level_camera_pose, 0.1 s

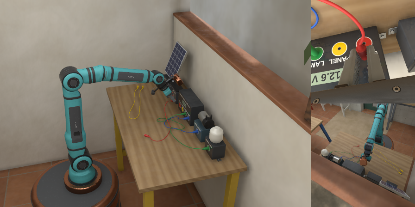R 118 1149 1947, 52 84 15, -27 0 96, 13. Camera 1248, 0 52 85, 100 0 0
R530787737552584515473500596013

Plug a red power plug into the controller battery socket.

R531796737550585514473500596000
